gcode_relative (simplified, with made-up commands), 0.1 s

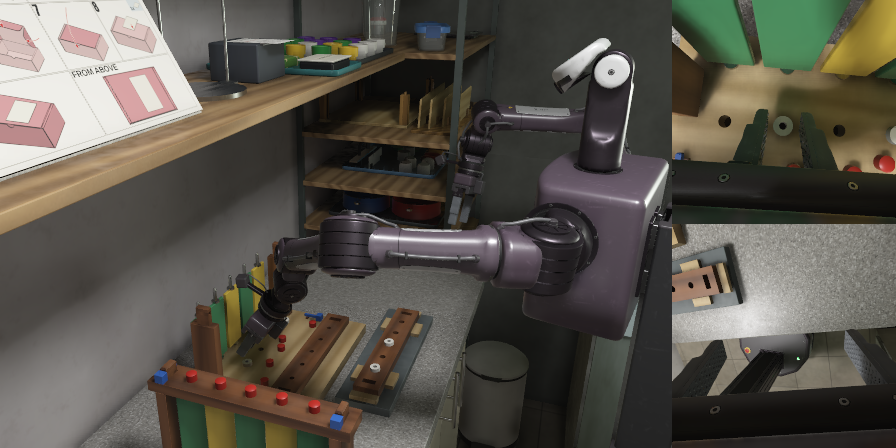R 440 -345 232, 5 29 -95, 11 -95 -29, 110. L 677 254 74, 52 12 -84, 22 -98 0, 29. Base. Camera -130 1121 828, 51 -78 -37, -84 -55 0

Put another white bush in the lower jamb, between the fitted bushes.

T2 G91 G1 X1.8 Y0.3 Z-4.4
